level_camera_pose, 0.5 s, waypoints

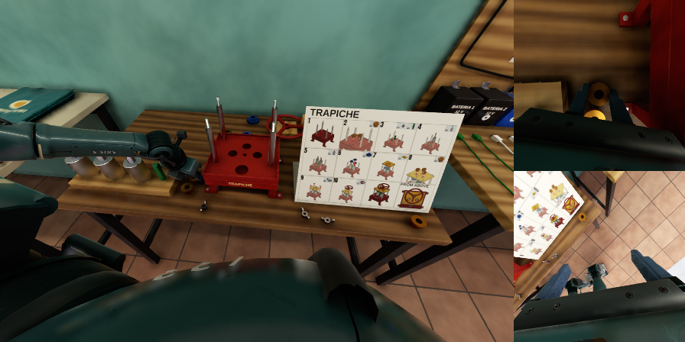R 424 189 93, 15 97 19, 77 0 -63, 110. L -223 504 440, 12 94 33, 94 0 -34, 37. Base. Head 19 47. Camera 534, 0 74 68, 100 0 0
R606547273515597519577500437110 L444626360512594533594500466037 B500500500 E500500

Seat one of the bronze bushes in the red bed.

L444580360512594533594500465026
